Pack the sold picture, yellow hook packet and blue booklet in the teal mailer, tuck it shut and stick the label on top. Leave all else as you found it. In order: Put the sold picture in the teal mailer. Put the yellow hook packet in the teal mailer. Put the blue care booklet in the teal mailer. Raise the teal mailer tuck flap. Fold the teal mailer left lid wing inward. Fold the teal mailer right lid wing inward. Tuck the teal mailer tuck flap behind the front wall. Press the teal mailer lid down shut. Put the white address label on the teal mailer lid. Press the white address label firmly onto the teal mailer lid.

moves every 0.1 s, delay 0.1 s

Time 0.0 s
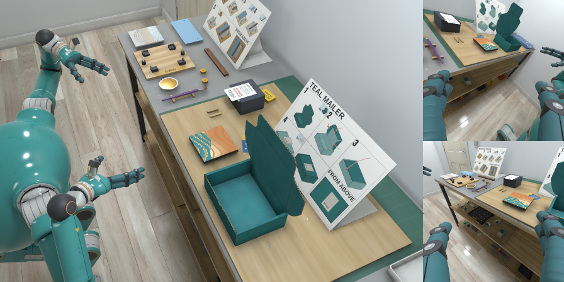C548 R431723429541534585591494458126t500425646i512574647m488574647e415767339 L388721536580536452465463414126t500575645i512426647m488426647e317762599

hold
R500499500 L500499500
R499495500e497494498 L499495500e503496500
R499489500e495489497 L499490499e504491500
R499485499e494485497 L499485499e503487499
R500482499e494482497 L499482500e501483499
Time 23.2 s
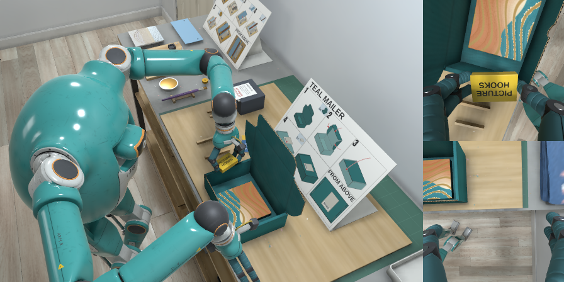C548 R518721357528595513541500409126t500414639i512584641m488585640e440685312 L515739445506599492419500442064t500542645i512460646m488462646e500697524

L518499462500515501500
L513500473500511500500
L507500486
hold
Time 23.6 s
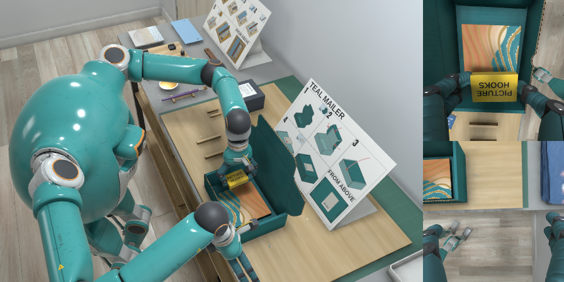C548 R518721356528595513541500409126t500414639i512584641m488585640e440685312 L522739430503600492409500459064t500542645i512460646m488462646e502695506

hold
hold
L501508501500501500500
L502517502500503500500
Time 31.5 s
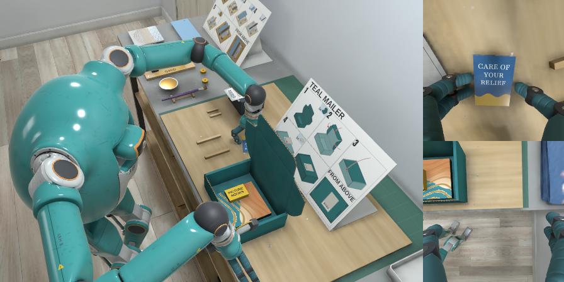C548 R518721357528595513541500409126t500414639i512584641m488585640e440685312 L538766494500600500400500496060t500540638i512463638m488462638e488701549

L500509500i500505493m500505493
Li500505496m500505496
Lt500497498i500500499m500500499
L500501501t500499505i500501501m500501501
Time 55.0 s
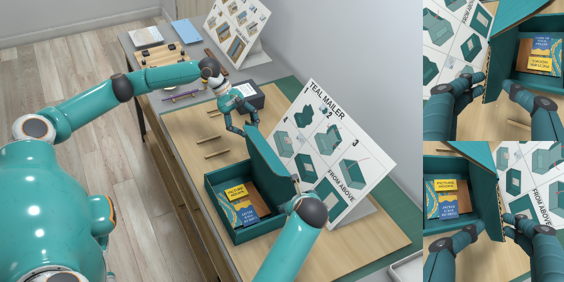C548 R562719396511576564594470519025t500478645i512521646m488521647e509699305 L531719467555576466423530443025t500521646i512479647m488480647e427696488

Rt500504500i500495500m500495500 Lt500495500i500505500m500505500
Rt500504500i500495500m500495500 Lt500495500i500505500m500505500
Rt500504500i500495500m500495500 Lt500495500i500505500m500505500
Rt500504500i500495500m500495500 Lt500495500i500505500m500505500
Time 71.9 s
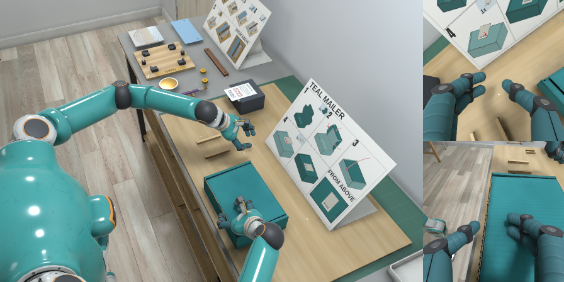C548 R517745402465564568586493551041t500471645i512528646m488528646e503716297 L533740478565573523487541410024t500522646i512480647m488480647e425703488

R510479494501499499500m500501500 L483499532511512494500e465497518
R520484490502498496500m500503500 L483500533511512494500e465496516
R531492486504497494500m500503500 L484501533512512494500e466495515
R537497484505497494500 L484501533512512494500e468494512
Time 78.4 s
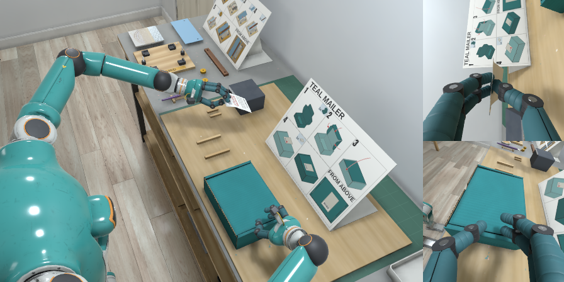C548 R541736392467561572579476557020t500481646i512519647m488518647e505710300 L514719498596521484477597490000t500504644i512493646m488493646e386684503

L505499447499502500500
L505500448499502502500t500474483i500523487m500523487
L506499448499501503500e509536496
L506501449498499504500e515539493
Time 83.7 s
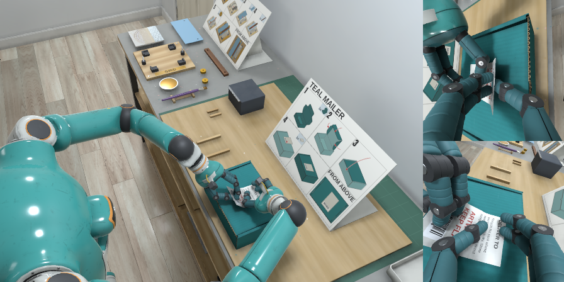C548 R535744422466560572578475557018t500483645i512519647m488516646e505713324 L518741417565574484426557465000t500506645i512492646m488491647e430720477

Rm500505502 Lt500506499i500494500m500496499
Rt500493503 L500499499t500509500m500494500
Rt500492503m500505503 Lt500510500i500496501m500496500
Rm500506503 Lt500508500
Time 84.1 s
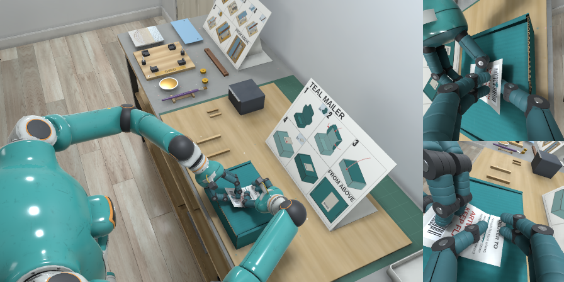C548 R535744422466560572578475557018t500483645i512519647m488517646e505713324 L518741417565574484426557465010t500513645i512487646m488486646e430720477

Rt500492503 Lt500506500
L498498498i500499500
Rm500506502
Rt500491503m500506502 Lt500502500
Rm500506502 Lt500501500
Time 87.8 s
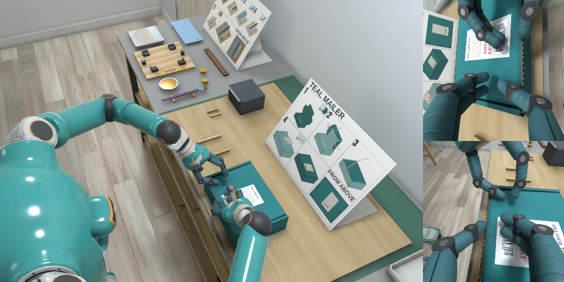C548 R511744414467562571587490549021t500480646i512519647m488518646e503717302 L508744435565574484426558466012t500514645i512485647m488485646e413720489

R524501516
R531501513 Lt500508503
R532501513
R532501513500500500500 Lt500509503
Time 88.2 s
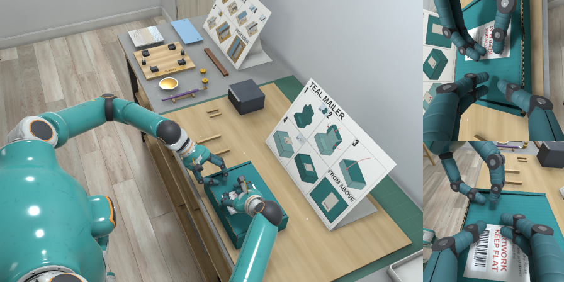C548 R523744422466561571587491549021t500480646i512519647m488517646e505716316 L508744435565574484426558466013t500515645i512485647m488485646e413719489

R531501511m500501501
R523502497
R515502481 Lt500510503
R513502473m500502501
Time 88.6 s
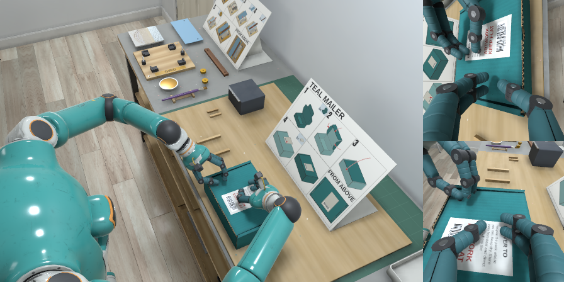C548 R533744421466561572587490549021t500481646i512519647m488518647e505713321 L508744435565574483426558466013t500515645i512485647m488485646e413719489

R509503473
R493503478e500503472
R476503483e498505466 Lt500511503
R468502485
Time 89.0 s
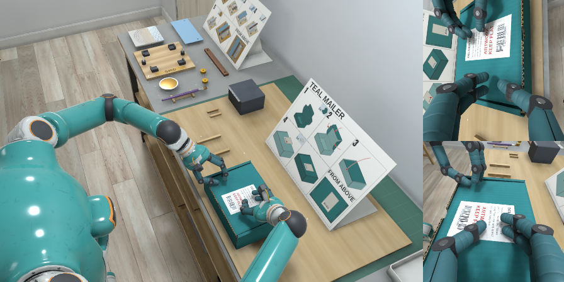C548 R532744413467561572587490549022t500481646i512519647m488521648e505714314 L508744435565574483426558466013t500515645i512485647m488485646e413719489

R467502486m500497499
R467502487 Lt500511503
R469499488m500497499 L499503500
R481491491 L499494501t500511503
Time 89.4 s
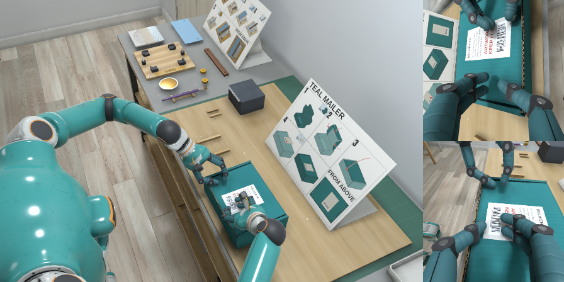C548 R518745407467562571587490549021t500481646i512519647m488519647e503717300 L508744435566574483426558466013t500515645i512485647m488485646e413719489

R494483495 L499485502t500512503
R500487498 L499486502t500507502
R500495500 Lt500495499
Lt500491498
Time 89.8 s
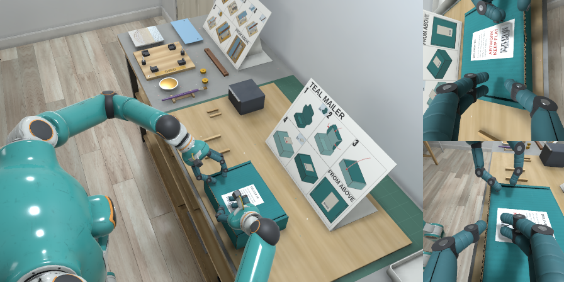C548 R515740405467562571587490549021t500481646i512519647m488518646e503715296 L507739436565574484426557466023t500525648i512485647m488485646e413717490

L501500500t500491498
hold
Lt500498499
R500502500
hold
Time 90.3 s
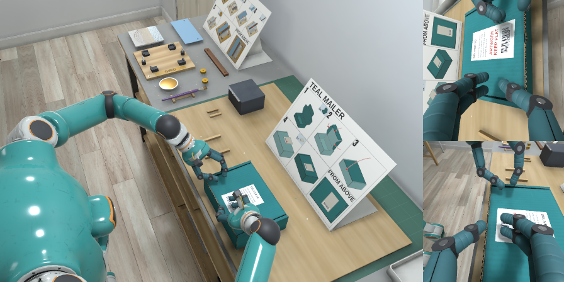C548 R516739405467562571587491549021t500481646i512519647m488518646e503715296 L507739436565574484426557466014t500516646i512485647m488485646e413716490

hold
hold
R500489494t500493499i500507499m500508500 L497492503t500508500i500491500m500491500
R501477486t500484499i500516499m500517500 L494482506t500517500i500483500m500483500
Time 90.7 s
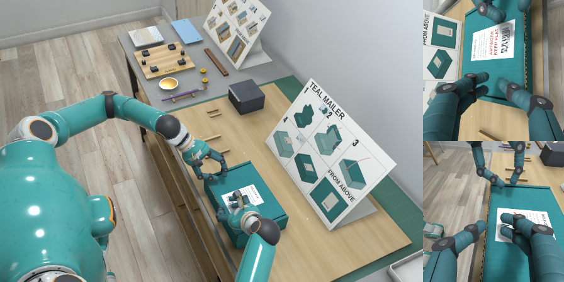C548 R515738404466561571587491549023t500479646i512520647m488519646e503714295 L507738436565574484426557466017t500518646i512483647m488483646e413716490

R503472473t500477500i500523500m500524500 L488474510t500524500i500476500m500476500
R504474462t500482500 L482473512t500520500i500479500m500479500
R506476456i500511500e492482465 L479473513
R506477457e491481467 L478475514
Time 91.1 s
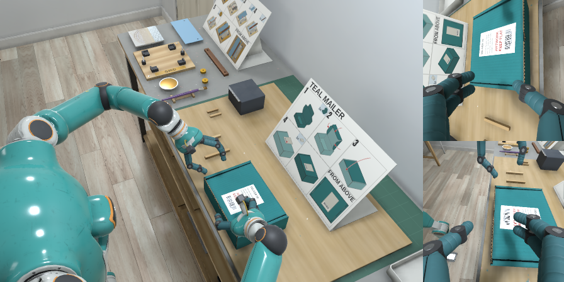C548 R517727391467561572587490548065t500458646i512540647m488540647e502710287 L501728440565574484426558466063t500541646i512461647m488461647e410710494

R504481465 L482479512t500502500
R503487475 L487485508
R502494487 L494493504
R501498496
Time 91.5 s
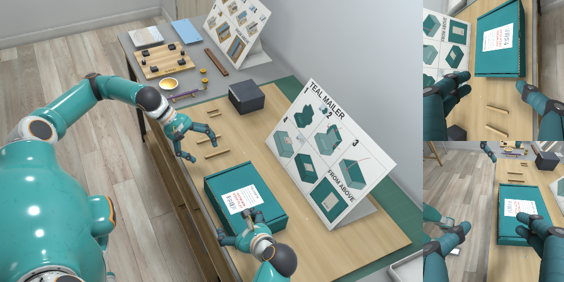C548 R519720378467561572587490548070t500456645i512543647m488543646e499703275 L494719444565574484426558466069t500543646i512457647m488457646e403704498

L500500501
hold
L500500500
hold
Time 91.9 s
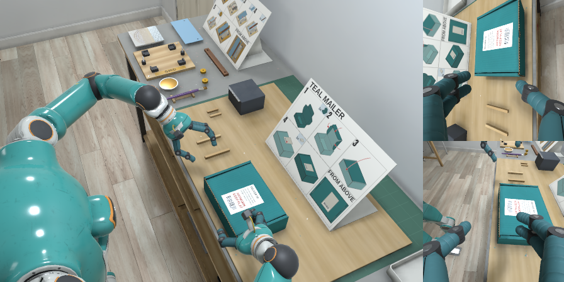C548 R519720377467561572587491549070t500456645i512543647m488543646e498703274 L493719444565574484426558466069t500544646i512457647m488457646e402703498

hold
hold
hold
hold
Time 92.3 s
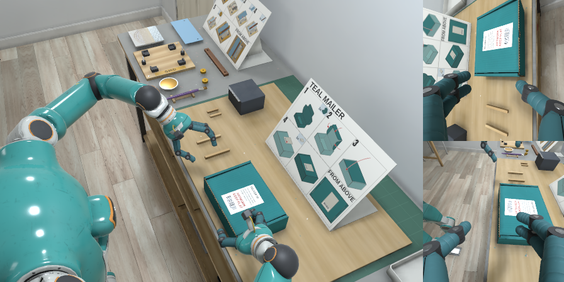C548 R519720377466561572587491549070t500456645i512543647m488543646e498703275 L493719444565574484426558466069t500544646i512457647m488457646e402704498

hold
hold
hold
hold
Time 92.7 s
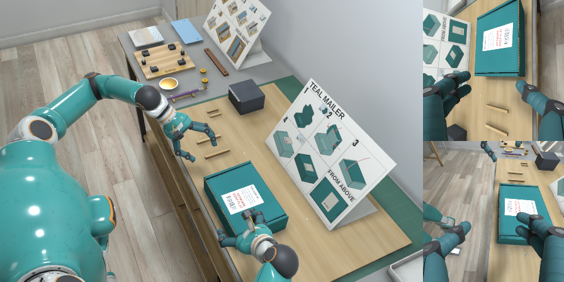C548 R519720377466561572587491549070t500456645i512543647m488543646e498703275 L493719444565574484426558466069t500544646i512457647m488457646e402704498

done
